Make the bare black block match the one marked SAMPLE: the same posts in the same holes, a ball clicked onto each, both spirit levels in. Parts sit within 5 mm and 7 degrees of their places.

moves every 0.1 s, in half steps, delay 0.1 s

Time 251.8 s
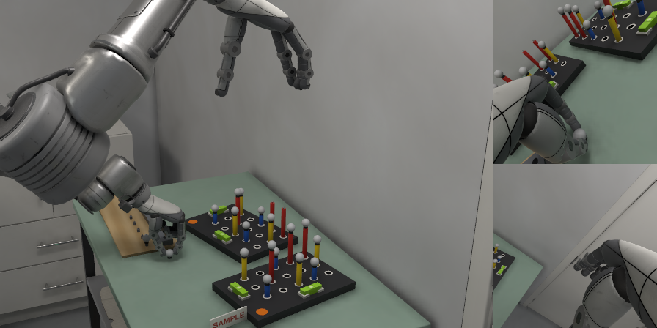C521 R504558483500600500592500539104t509490633i525612635m507613635r489613631e445557414 L453690602500600500404500472004t516464634i517435635m507453575r489457567e363645656

L563428531t501488496m500500497r500499497e553454513
L576430540t501488496m500500497r500499497e559450510
L583436544t501488496m500500497r500499497e560450506
L587442546t501488496m500500497r500499497e557452502
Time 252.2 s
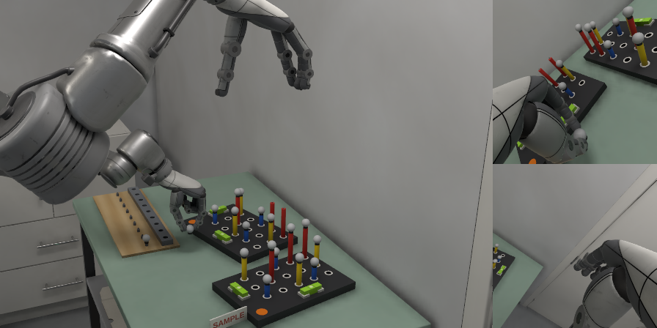C521 R504558483500600500592500539104t509490633i525612635m507613635r489613631e445557414 L467676609500600500404500472004t516464634i517435635m507452571r489456563e373636659

L588446544t501488496m500500497e558452498
L589448545t501488496m500499498r500499499e558452493
L591452546t501488497r500498499
L592456549t501488497m500499499
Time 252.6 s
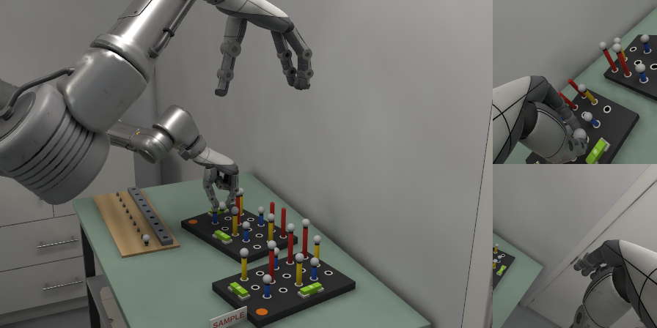C521 R504558483500600500592500539104t509490633i525612635m507613635r489613631e445557414 L487665618499600500404499472005t516464634i517435635m507452568r489454561e386625659

L594462550t501488497
L596468550t501488496
L587484546t501488496
L572504539t501488496
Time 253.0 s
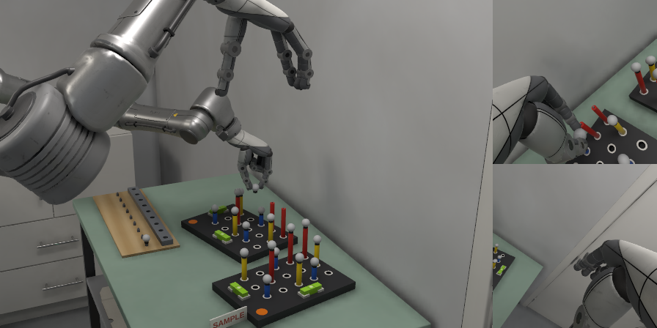C521 R504558483500600500592500539104t509490633i525612635m507613635r489613631e445557414 L505658627499600500404499472005t516464634i517435635m507451568r489453560e398616654

L547520526t501488496
L520528513t501488496e516502477
L501526505t501488496
Lt501488497
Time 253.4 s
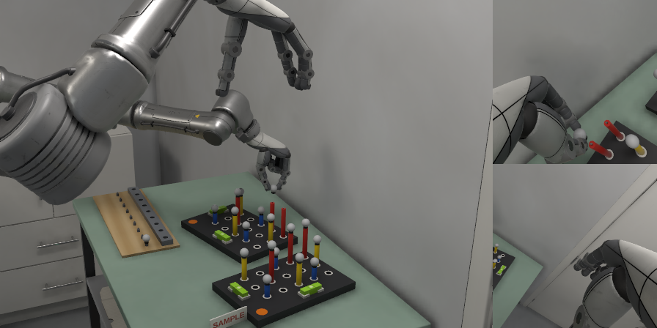C521 R504558483500600500592500539104t509490633i525612635m507613635r489613631e444557413 L517661633499600500404499472005t516464634i517435635m507451568r489453560e405613647

Lt501488497
Lt501488497
Lt501488496
L496504500t501488496
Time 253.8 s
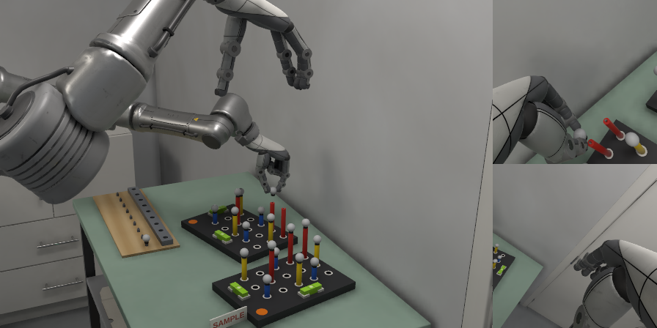C521 R504558483500600500592500539104t509490633i525612635m507613635r489613631e444557413 L517663633500600500404500472005t516464634i517435635m507451568r489453560e405614647

L494512499t501488496
L494518499t501488496
L496516500t501488496
L497512501t501488496
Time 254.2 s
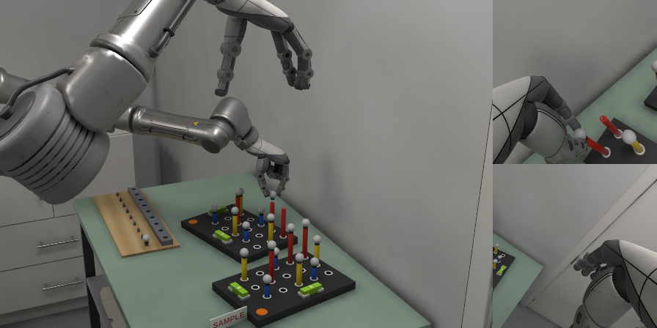C521 R504558483500600500592500539104t509490633i525612635m507613635r489613631e444557413 L516666633500600500404500472005t516464634i517435635m507451568r489453560e405616647

L497508501t501488496
L497508501t501488497
L497508501t501489497
L496510502t501489497
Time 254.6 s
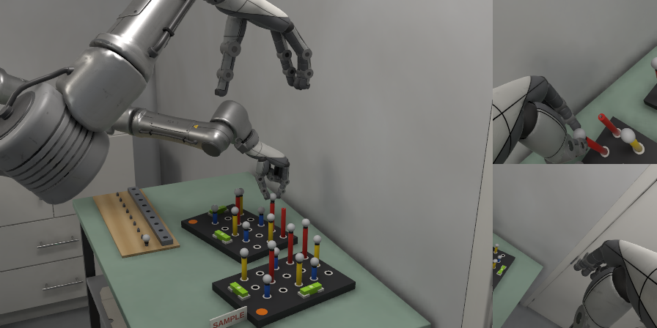C521 R504558483500600500592500539104t509490633i525612635m507613635r489613631e444557413 L517667633500600500404500472005t516464634i517435635m507451568r489453560e405617646

L496512502t501488497
Lt501488497
Lt501488497
L495512501t501488496
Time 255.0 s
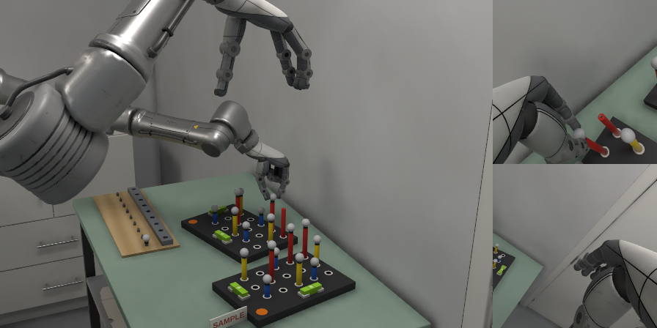C521 R504558483500600500592500539104t509490633i525612635m507613635r489613631e445557414 L517668633501600500404501472005t516464634i517435635m507451568r489453560e405617646

Lt501488496
Lt501488496
Lt500494499i501506499
L497504501t500500501i500500501
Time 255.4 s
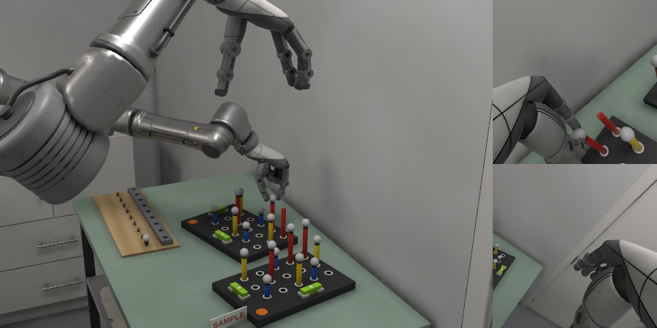C521 R504558483500600500592500539104t509490633i525612635m507613635r489613631e445557414 L516668633500600500404500472005t516464634i517435635m507451568r489453560e404617646

L497502501t500501500i500499500
hold
L497498501t500500499i500500499
Lt500501500i500499500
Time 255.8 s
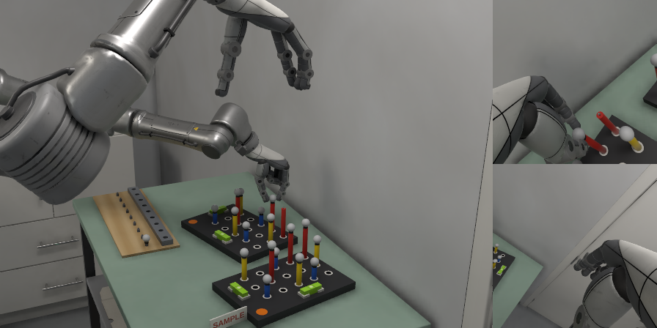C521 R504558483500600500592500539104t509490633i525612635m507613635r489613631e445557414 L517669633500600500404500472008t516466634i517433636m507451567r489453560e405617646

L496482500t499505500i499495500m500500501r500500501
L496468500t499506500i499494500m500500502r500502505
L491460499t499504500i499496500m500502508
L479466499t500501500i500499500m500503507r500501506
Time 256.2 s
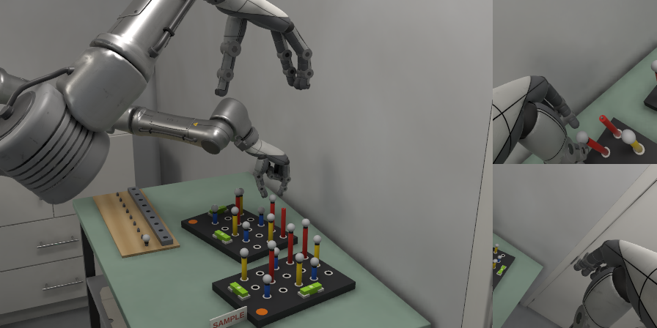C521 R504558483500600500592500539104t509490633i525612635m507613635r489613631e444557413 L516665632500600500404500472016t515471634i516428636m507451569r489454563e405616646

L456478494m500501507r500501506
L427494488m499499504r500501505e455512543
L405506486m499499504r500502504
L390514484499502502500r500501502
